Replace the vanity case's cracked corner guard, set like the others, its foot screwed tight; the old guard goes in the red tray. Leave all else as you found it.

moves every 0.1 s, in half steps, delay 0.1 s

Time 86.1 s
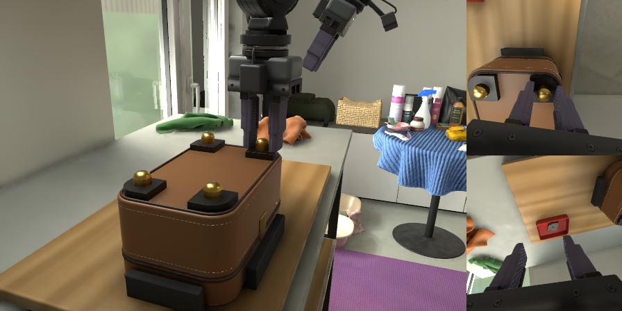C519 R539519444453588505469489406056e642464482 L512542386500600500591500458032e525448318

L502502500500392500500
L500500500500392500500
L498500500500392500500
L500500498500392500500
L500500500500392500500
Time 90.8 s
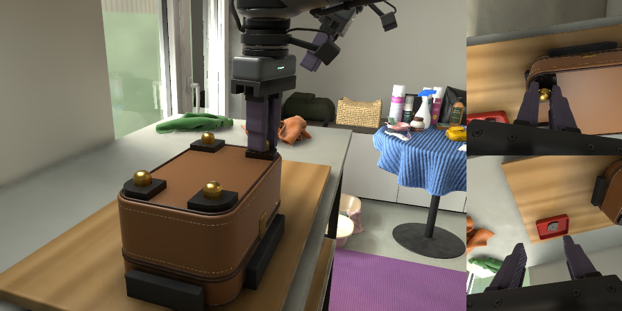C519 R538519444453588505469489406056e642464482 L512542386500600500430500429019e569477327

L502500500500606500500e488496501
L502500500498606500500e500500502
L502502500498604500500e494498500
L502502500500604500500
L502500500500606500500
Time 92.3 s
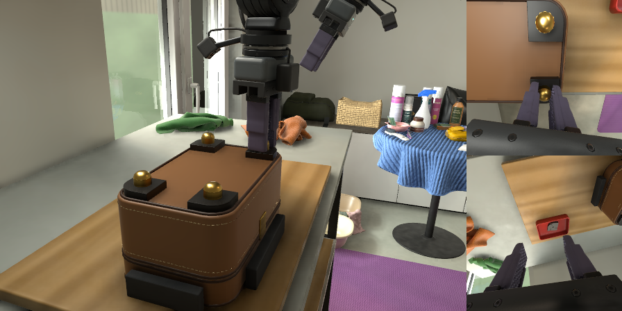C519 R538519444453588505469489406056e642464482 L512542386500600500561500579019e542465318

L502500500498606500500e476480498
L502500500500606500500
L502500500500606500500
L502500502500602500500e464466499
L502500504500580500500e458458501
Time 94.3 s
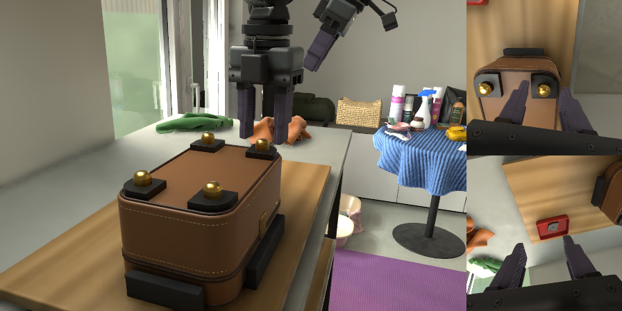C519 R539519444453588505469489406056e642464482 L512538386499600500586501449047e525448316

L502442454511478515500e470444425
L502460446513474517510e489462415
L503470442515472517500
L501474442517472517510
L501474442519474518500
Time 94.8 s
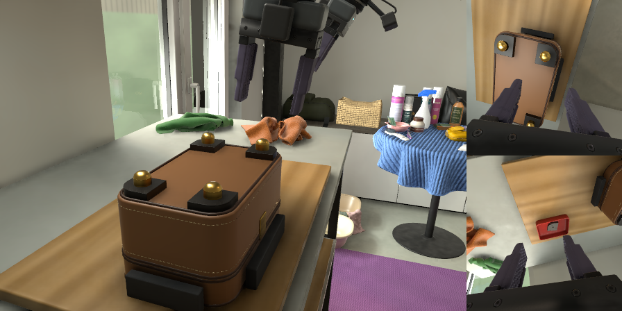C519 R539519444453588505469489406056e642464482 L512524373484598509593518468066e520436295

L500474446519476516504
L499478458513480513500
L498484472509486509500
L499494486506494504500
L500500494
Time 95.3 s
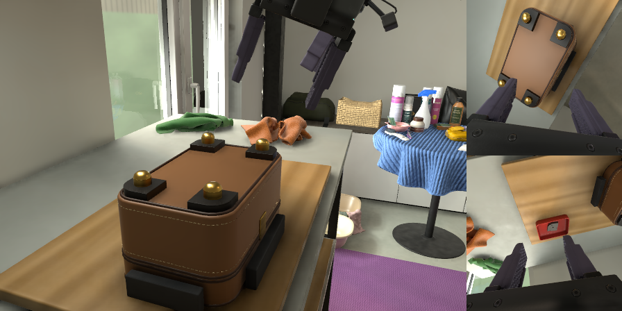C519 R539519444453588505469489406056e642464482 L512517361468593518594534492080e528434274

hold
hold
hold
hold
hold
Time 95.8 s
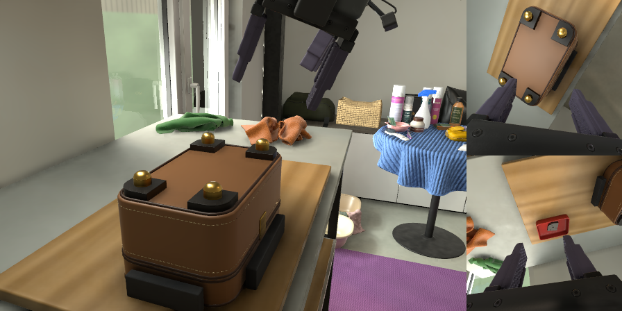C519 R539519444453588505469489406056e642464482 L513517360467593518594534492080e528434273

hold
hold
hold
hold
hold
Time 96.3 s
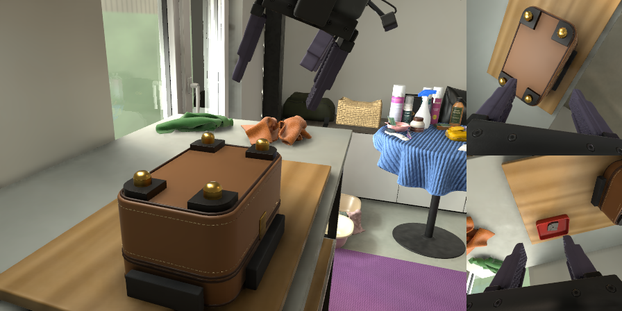C519 R539519444453588505469489406056e642464482 L513517360467593518594534492080e528434273

done
